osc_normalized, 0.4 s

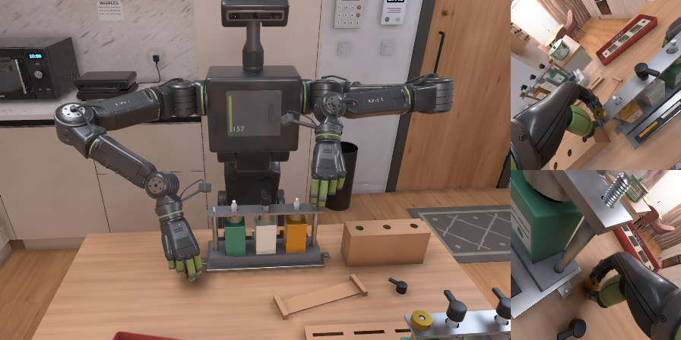R 467 -171 17, -2 0 -100, 89 45 -2, 19, tips 15 29 124, 24 64 125, 6 62 125, -10 43 56, -22 41 51. L 408 143 181, 2 0 -100, -98 18 -1, 19, tips 15 -30 124, 23 -64 125, 7 -63 125, -10 -43 56, -22 -42 51. Base. Camera 1160 -41 664, -88 4 -47, 4 100 0

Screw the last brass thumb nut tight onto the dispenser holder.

[-0.004, 0.010, 0.258, 0.001, 0.002, -0.041, 0.92, 0.000, 0.000, 0.000, 0.000, 0.000, 0.000, 0.000, 0.000, 0.000, 0.000, 0.000, 0.000, 0.000, 0.000, 0.000, 0.000, 0.000, 0.000, 0.000, 0.000, 0.000, 0.92, 0.000, 0.000, 0.000, 0.000, 0.000, 0.000, 0.000, 0.000, 0.000, 0.000, 0.000, 0.000, 0.000, 0.000, 0.000, 0.000, 0.000, 0.000]
